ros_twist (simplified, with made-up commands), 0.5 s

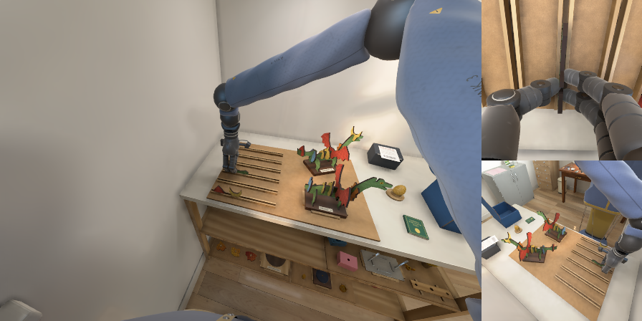R 684 234 47, -2 -1 -100, -100 -1 2, 0, tips 0 -12 175, 15 10 178, -15 9 177. Base. Camera 138 24 580, 73 23 -64, 29 -96 0

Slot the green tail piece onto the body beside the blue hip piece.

twist: {linear: {x: -0.005, y: -0.025, z: 0.108}, angular: {x: 0.00, y: 0.00, z: 0.00}}
gripper: {position: 0.000}
thumb: {thumb_x: 0.000, thumb_y: 0.000, thumb_z: 0.000}
index: {index_x: 0.000, index_y: 0.000, index_z: 0.000}
middle: {middle_x: 0.000, middle_y: 0.000, middle_z: 0.000}
cmd_vel: {linear: {x: 0.000, y: 0.000}, angular: {z: 0.000}}
